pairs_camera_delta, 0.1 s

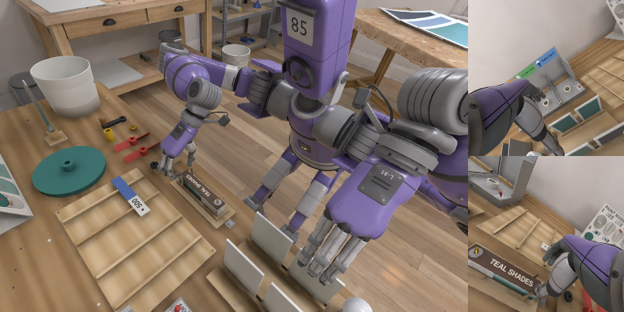R -153 34 723, -7 71 71, -72 46 -52, 49, tips 15 17 124, 23 81 126, 6 80 125, -10 40 66. L 140 116 370, -7 70 71, 69 -48 54, 96, tips 15 12 123, 21 -106 124, 4 -106 125, -13 -107 122. Base. Camera 632, 7 -71 -71

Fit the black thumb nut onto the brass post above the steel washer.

R: position x=-40 y=-22 z=+22 rotation rx=+0.4 ry=-3.9 rz=-3.9 grip=-11 thumb thumb_x=+0 thumb_y=+2 thumb_z=+0 index index_x=+0 index_y=-10 index_z=+0 middle middle_x=+0 middle_y=-5 middle_z=+0 ring ring_x=+0 ring_y=+0 ring_z=-1 | L: position x=+0 y=+0 z=+0 | base forward=+0 left=+0 turn_left=+0.0
